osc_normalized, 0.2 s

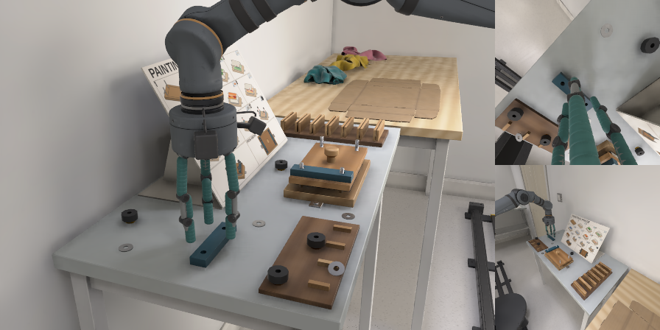R 694 117 37, 0 0 -100, 100 -2 0, 58. Base. Camera 386 721 416, 34 -86 -37, -93 -36 -2

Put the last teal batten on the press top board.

[-0.005, 0.003, -0.095, 0.000, 0.000, 0.000, 0.09, 0.000, 0.000, 0.000]
